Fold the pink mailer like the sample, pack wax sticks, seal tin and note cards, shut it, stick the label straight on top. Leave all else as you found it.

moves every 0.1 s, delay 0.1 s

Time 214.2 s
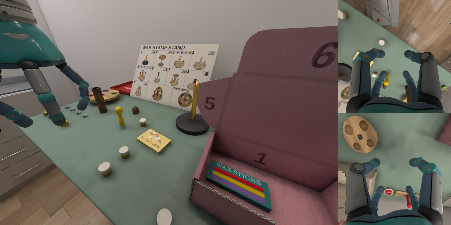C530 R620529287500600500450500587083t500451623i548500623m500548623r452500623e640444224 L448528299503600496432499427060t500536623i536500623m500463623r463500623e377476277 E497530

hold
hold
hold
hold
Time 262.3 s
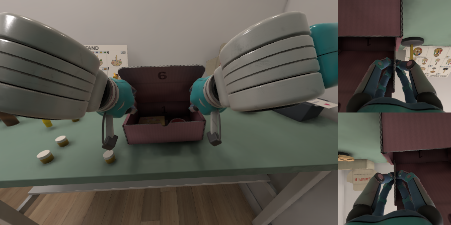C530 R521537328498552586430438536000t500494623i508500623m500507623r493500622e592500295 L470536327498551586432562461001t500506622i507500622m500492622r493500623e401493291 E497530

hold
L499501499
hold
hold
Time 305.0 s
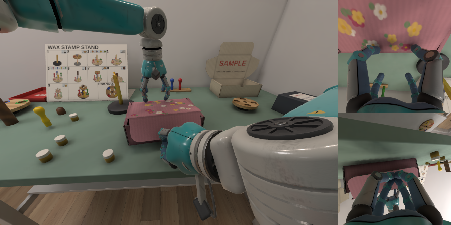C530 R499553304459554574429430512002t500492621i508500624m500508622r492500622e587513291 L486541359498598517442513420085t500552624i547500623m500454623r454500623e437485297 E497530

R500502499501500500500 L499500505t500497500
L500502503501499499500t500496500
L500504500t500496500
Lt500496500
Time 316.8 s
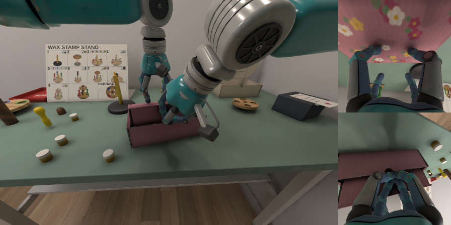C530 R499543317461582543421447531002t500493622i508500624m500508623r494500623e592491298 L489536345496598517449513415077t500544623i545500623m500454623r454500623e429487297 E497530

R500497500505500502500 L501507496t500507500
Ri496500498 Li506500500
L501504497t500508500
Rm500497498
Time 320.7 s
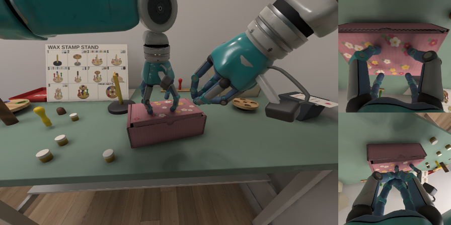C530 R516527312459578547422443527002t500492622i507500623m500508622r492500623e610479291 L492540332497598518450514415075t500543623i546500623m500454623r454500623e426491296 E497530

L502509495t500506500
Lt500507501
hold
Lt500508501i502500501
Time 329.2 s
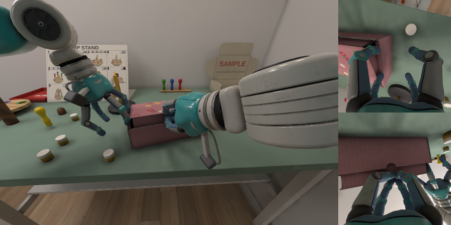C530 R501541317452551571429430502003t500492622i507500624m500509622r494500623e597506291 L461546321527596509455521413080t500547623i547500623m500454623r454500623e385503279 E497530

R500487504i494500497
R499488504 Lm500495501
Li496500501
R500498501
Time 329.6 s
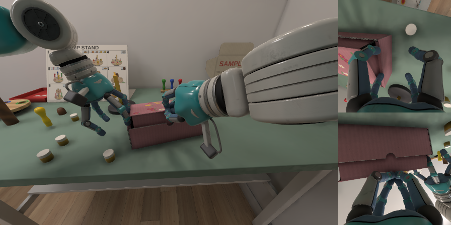C530 R501537318452551572429430502003t500492622i506500624m500509622r494500623e597503293 L461546321527596509455521413080t500547623i547500623m500454623r454500623e385503279 E497530

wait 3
L500510499
L500511499
L500512499
hold
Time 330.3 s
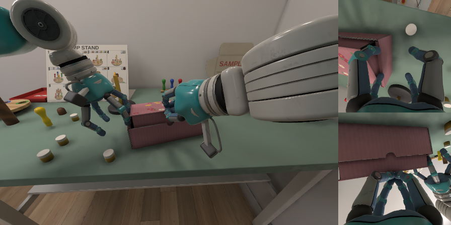C530 R501537318452551572429430502003t500492622i506500624m500509622r494500623e597503293 L461547321528596509455521413080t500547623i547500623m500454623r454500623e385503279 E497530

hold
R498501495 L500512499
R495503490499499501500
R491506488m500496499 L500513499
R489510490
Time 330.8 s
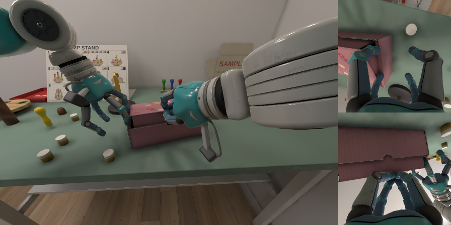C530 R500537316451551571429430501003t500492622i506500624m500509622r494500623e596504293 L461547321528596509455521413080t500547623i547500623m500454623r454500623e385503279 E497530

R488512492 Lm500494501
R488513495500501500500
R491511499m500496498
R494507504
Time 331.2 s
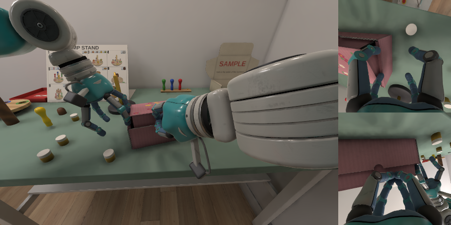C530 R495542312451551571429429502003t500492622i507500624m500508623r493500623e590510292 L461547321528595509455522413080t500547623i547500623m500454623r454500623e385503279 E497530

R497503507
R498501508
R499499506
R499498505t500503499 Li495500502
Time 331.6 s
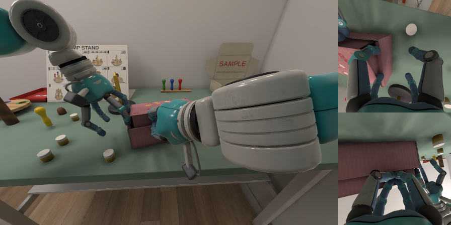C530 R492545314451551571429429502003t500492622i507500624m500508623r493500623e589511292 L461547321528595509455522413080t500547623i547500623m500454623r454500623e385503279 E497530

R499496504
R499494504e498493504
R499492505499500500500
R499490505m500496498
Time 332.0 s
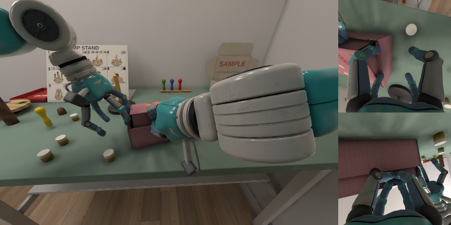C530 R492543315451551571429429502003t500492622i507500624m500508623r494500623e588510293 L461547321528595509455521413080t500547623i547500623m500454623r454500623e385503279 E497530

R499487506497500499500
R498484507495500498500
R498482508493500497500
R498481510492500497500
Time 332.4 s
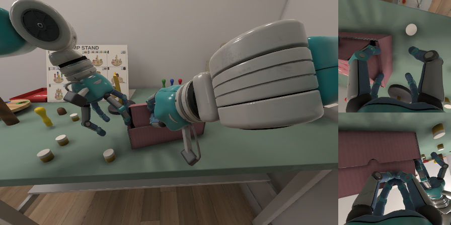C530 R492538316452554569428430505003t500492622i507500624m500508623r494500623e588505295 L461547321528595509455521413080t500547623i547500623m500454623r454500623e385503279 E497530

R498483510493500498500
R498486509494500498500t500502499 Li495500501
R499492506 Lm500493502
hold
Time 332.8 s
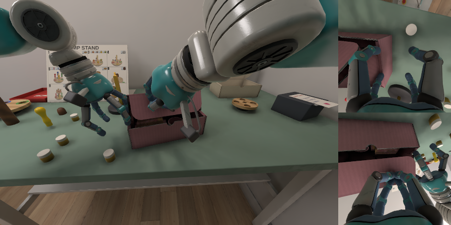C530 R491531319454563563426434512003t500492622i507500624m500508623r494500623e587497298 L461547321528595509455521413080t500547623i547500623m500454623r454500623e385503279 E497530

hold
R500500503 Lm500493501
R500500503499500500500
R499498504
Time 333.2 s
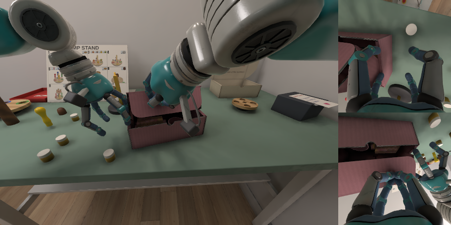C530 R491530319454563562426434513003t500492622i507500624m500508623r494500623e587496299 L461547321528595510455522413080t500547623i547500623m500454624r454500623e385503279 E497530

R499496506498500500500
R498494507497500499500r503500499
R498492509496500498500
R497489510495500498500r502500499
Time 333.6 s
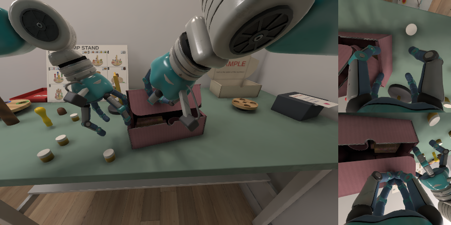C530 R491529320454565560426435515003t500492622i507500624m500508623r494500622e586495299 L461547321528595510455522413080t500547623i546500623m500454624r454500623e385503279 E497530

R497488512494500499500e497484504 Lm500493500
R497488513494499498500m500497498
R497488514493500498500t500501498
R496489515493500498500t500513491i478500484m500480486r518500487
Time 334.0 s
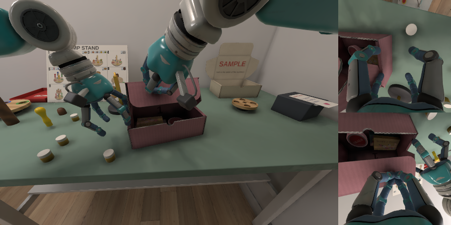C530 R490524324456571555424438519003t500492622i507500624m500508623r494500622e585488301 L461547321528595509455522413080t500547623i547500623m500454623r454500623e385503279 E497530

R496489515493500498500t500524481i465500466m500466469r532500470
R496489515494500498500t500528476i461500456m500461459r537500460 Lm500493501
R496490515495500498500t500527477i462500457m500462460
R496492514496500499500
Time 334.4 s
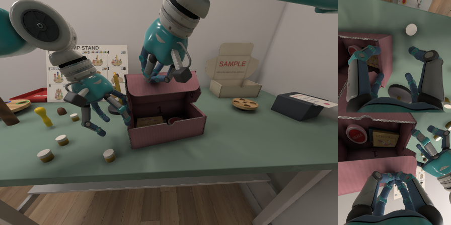C530 R488520328458577548423442525000t500494620i505500622m500506621r496500621e583483302 L461547321528595509455521413080t500547623i547500623m500454623r454500623e385504279 E497530

R497495512t500526478m500462461
R499498508499500500500
hold
Rt500527478m500462460
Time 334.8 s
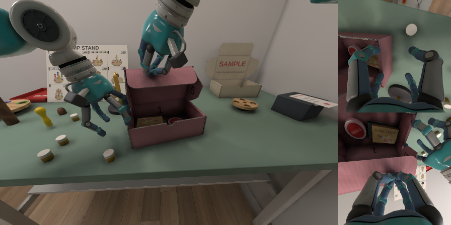C530 R487516333458579545422444528000t500495620i504500622m500506621r496500621e581480303 L461547321528595509455522413080t500547623i547500623m500454623r454500623e385504279 E497530

R500501502
R500500501t500524481i465500463m500464465r534500466
R501497498t500519486i470500473m500470475r528500476 Lm500492501
R503493493t500526477i463500458m500462460r536500461
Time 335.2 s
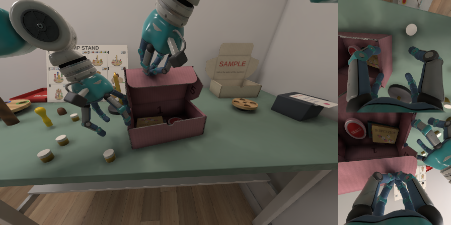C530 R487516333459579544422444528000t500495620i505500622m500506621r495500621e581480303 L461547321529595509455522413080t500547623i547500623m500454623r454500623e385504279 E497530

R508493486501500500500t500527477r537500460
R513496480502500500500
R519502476503500501500
R523507473504500501500i462500457m500461459
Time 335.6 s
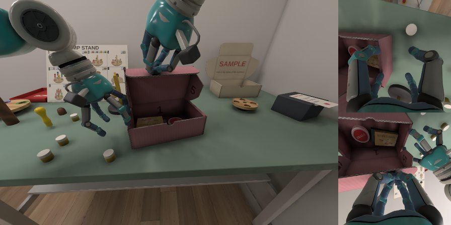C530 R490514327458579546422443527000t500495620i505500622m500506621r495500621e584479302 L462547321529595509455522413080t500547623i547500623m500454623r454500623e385504279 E497530

R524515472506500502500
R521519474508500503500
R517519478508500503500t500522482i467500466m500466468r533500469e516517492
R513516484507500502500t500517488i473500477m500473478r526500479
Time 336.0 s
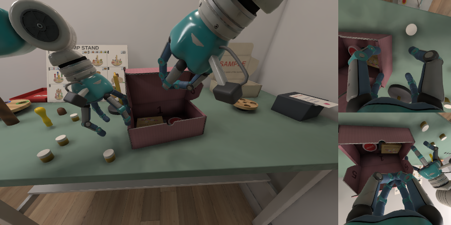C530 R500520315456573553424439521000t500495620i505500623m500505622r495500621e594485299 L461547321529595509455522413080t500547623i547500623m500454623r454500623e385504279 E497530

R506509492504500501500t500511493i481500486m500480487r518500488
R502503498t500504498i490500494m500490494r509500495
Rt500499500i498500498m500497498r502500499
R500500502500500500500m500497498r502500499
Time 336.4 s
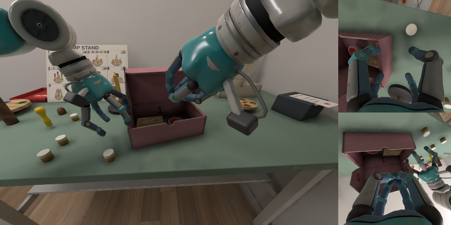C530 R503524310455568558425436517000t500494621i506500623m500506622r494500622e597489297 L461547321529595509455522413080t500547623i547500623m500454623r454500623e385503279 E497530

hold
hold
Rt500492501i495500498m500495498 Li494500501
Rt500482500r504500498
Rt500481501m500494498
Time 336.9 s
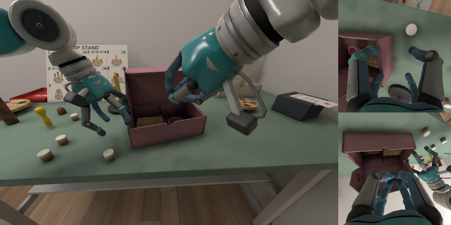C530 R503524310455568558425436517004t500490622i507500623m500508623r493500623e597489297 L461547321529595509455522413080t500547623i547500623m500454623r454500623e385503279 E497530

Rt500481500r504500498
Rt500489501i495500498m500493497
Ri495500497r505500498
hold
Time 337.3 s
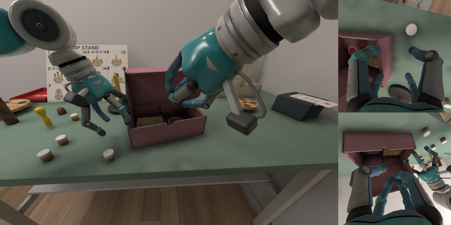C530 R503524310455568558425436517025t500469622i506500623m500508623r494500623e597489297 L461547321529595509455522413080t500547623i547500623m500454623r454500623e385503279 E497530

hold
Rt500501500i495500498m500493497
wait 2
R496506509499499501500i494500497
R492513517498497502500
R489519524496496503500
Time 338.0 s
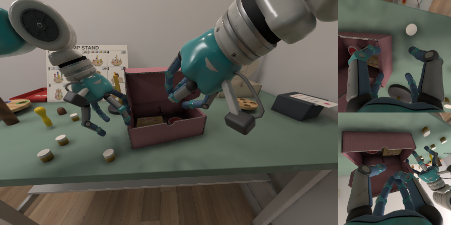C530 R503524310455568558425436517027t500467623i506500623m500508624r494500623e597490297 L461547321529595509455522413080t500547623i547500623m500454623r454500623e385503279 E497530

R487521528496495504500
R488522526497496503500
R491522522 Lm500491501
R493522520
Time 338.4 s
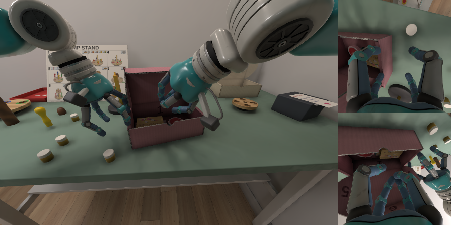C530 R497534322448568551427433515027t500467623i506500623m500508624r494500623e597494296 L461547321528595509455522413080t500547623i547500623m500454623r454500623e385503279 E497530

R495522520
R495520519
R495518517
R496515514
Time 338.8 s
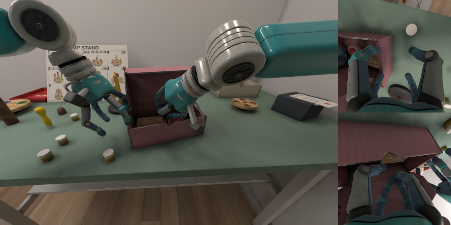C530 R495543330448568551427433515027t500467623i506500623m500508624r494500623e594499295 L461547321528595509455522413080t500547623i547500623m500454623r454500623e385503279 E497530

R497511512
R498507510
R498505507
R499503504
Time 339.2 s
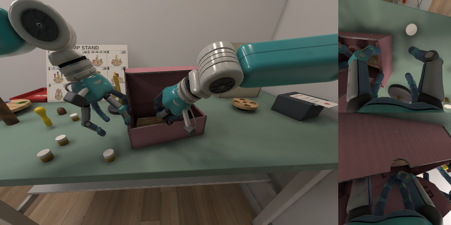C530 R493548335448568551427433515027t500467623i506500623m500508624r494500623e591502296 L461547321528595509455522413080t500547623i547500623m500454623r454500623e385503279 E497530

hold
hold
R498503504499502498500
R496506506499504496500
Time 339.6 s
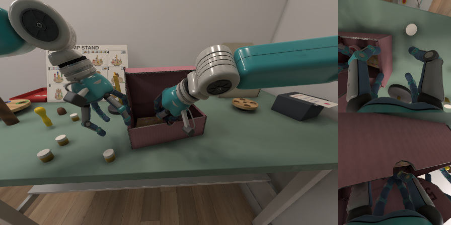C530 R493550336448568551427433515027t500467623i506500623m500508624r494500623e591502296 L461547321528595509455522413080t500547623i547500623m500454623r454500623e385503279 E497530

R495506506500505494500e484497505
R497505506500505494500
R498503504
R499501502500502499500
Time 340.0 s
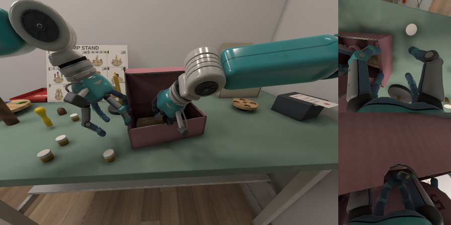C530 R492553338456572553424439520027t500467623i506500623m500508624r494500623e585501297 L462547321528595509455522413080t500547623i547500623m500454623r454500623e385504279 E497530

R500500501
hold
hold
R500501501
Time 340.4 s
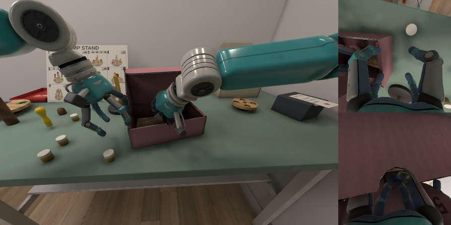C530 R491553339458573554423439522027t500467623i506500623m500508624r494500623e584502298 L462547321528595509455522413080t500547623i547500623m500454623r454500623e385504279 E497530

R500502501
R500502501 Lm500491500
R500502501
R500502501
